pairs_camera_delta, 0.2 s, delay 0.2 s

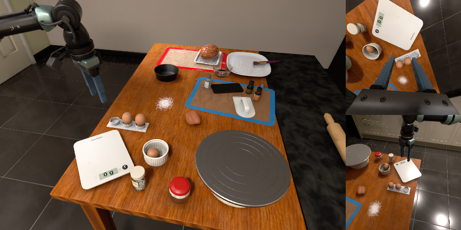R -234 -63 663, 4 72 70, -74 -44 51, 45. Camera 606, 0 -77 -64

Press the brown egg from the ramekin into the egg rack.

position x=+104 y=+32 z=-27 rotation rx=+1.8 ry=-4.2 rz=-6.1
